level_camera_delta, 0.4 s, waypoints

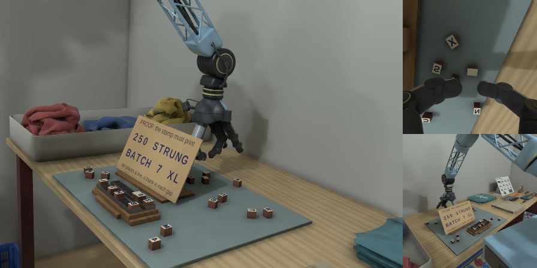R 46 370 1186, -1 100 0, 63 1 78, 21, tips 0 -23 158, 30 125 157, 0 21 160, -30 125 157. Base. Camera 443, 2 25 97, 100 -8 0

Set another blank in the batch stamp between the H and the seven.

R504544505500506498499t500501500m500500500r500499501 B500500500
